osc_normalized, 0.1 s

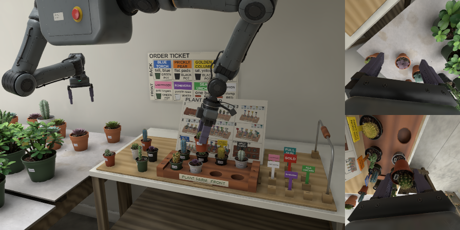R 189 -358 190, -16 23 -96, -82 -57 0, 56. L 213 346 272, 0 0 -100, -82 58 0, 94. Base. Camera -712 -786 567, 82 51 -27, 52 -85 -3

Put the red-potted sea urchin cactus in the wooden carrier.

[0.023, -0.096, -0.096, 0.001, 0.001, 0.030, -0.10, 0.000, 0.000, 0.000, 0.000, 0.000, 0.000, -1.00, 0.000, 0.000, 0.000]
